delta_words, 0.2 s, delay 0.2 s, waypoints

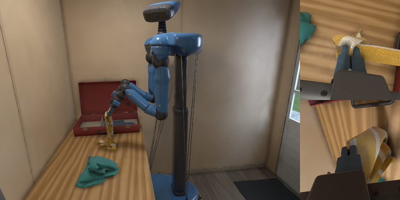R -333 490 1582, -55 83 -7, 83 55 10, 2. L -311 491 1382, -54 84 -6, -12 0 99, 7. Base. Camera 785, -1 27 96, 100 2 0

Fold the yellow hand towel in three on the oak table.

R left 13 up 27 near 3 tipleft 6 close 2 L left 14 up 27 near 4 tipnear 1 tipleft 5 open 1
